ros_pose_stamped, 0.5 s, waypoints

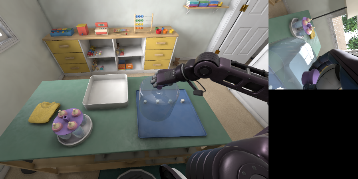R 393 -283 348, 46 -18 -87, 37 93 0, 24, tips 12 22 104, 17 57 105, 4 59 105, -11 52 102, -23 54 92. Base. Head -24 47. Camera 122 -36 695, 62 -27 -73, -40 -92 0
pose: {position: {x: 0.3934, y: -0.2827, z: 0.3479}, orientation: {x: 0.180, y: 0.950, z: -0.046, w: 0.252}}
gripper: {position: 0.0238}
thumb: {thumb_x: 0.0121, thumb_y: 0.0216, thumb_z: 0.1038}
index: {index_x: 0.0175, index_y: 0.0571, index_z: 0.1051}
middle: {middle_x: 0.0037, middle_y: 0.0587, middle_z: 0.1052}
ring: {ring_x: -0.0109, ring_y: 0.0518, ring_z: 0.1017}
little: {little_x: -0.0231, little_y: 0.0535, little_z: 0.0919}
base: {forward: 0.0000, left: 0.0000, turn_left: 0.000}
head: {pan: -0.413, tilt: 0.822}

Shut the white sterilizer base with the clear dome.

pose: {position: {x: 0.4299, y: -0.1760, z: 0.3702}, orientation: {x: 0.117, y: 0.960, z: -0.028, w: 0.254}}
gripper: {position: 0.0092}
thumb: {thumb_x: 0.0123, thumb_y: 0.0315, thumb_z: 0.1012}
index: {index_x: 0.0174, index_y: 0.0505, index_z: 0.1034}
middle: {middle_x: 0.0027, middle_y: 0.0548, middle_z: 0.1042}
ring: {ring_x: -0.0109, ring_y: 0.0517, ring_z: 0.1017}
little: {little_x: -0.0231, little_y: 0.0540, little_z: 0.0919}
